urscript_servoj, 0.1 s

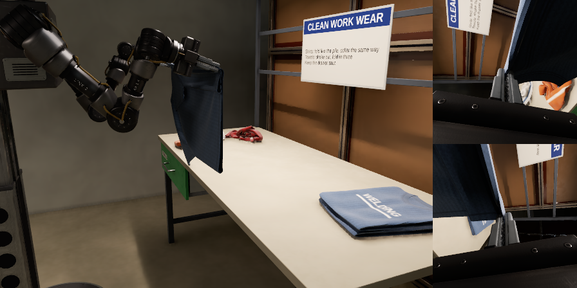R joints 39 -4 20 126 59 -99 12, 608 -395 1309, 94 1 -33, 33 1 94, 4. L joints 26 -3 5 132 -12 -87 -83, 603 259 1309, 94 1 -33, -33 0 -94, 4. Torso joints 944. Base. Camera 226 -1445 1340, 33 91 -24, 94 -35 -1
servoj([0.6840, -0.0699, 0.3460, 2.1914, 1.0274, -1.7255, 0.2091]) # right
rq_move(247) # right
servoj([0.4526, -0.0507, 0.0797, 2.3109, -0.2077, -1.5258, -1.4507]) # left
rq_move(246) # left
set_torso([0.944])
set_base([0.000, 0.000, 0.0000])

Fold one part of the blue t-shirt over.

servoj([0.6716, -0.1240, 0.3942, 2.1577, 1.1026, -1.6827, 0.0674]) # right
rq_move(251) # right
servoj([0.3930, -0.0246, 0.0704, 2.2769, -0.2278, -1.4621, -1.4037]) # left
rq_move(251) # left
